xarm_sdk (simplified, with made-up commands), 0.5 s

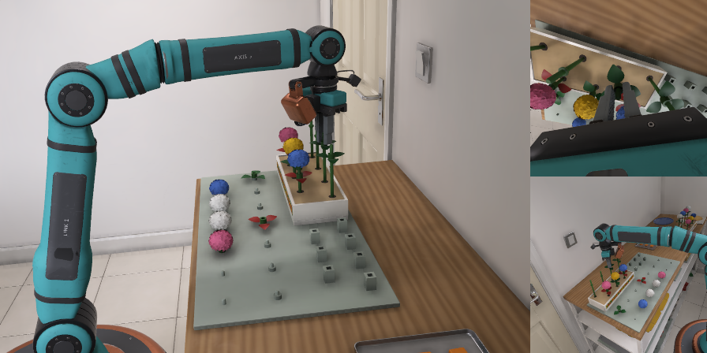R 731 154 177, -1 -1 -100, 56 -83 0, 15. Camera 572 -1054 595, 1 92 -39, 100 -3 -7
arm.set_servo_cartesian([731.4, 153.9, 177.3, -180.0, 0.6, 33.8])
arm.set_gripper_position(117)

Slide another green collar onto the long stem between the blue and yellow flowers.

arm.set_servo_cartesian([731.9, 154.3, 176.1, -180.0, 0.6, 33.8])
arm.set_gripper_position(233)
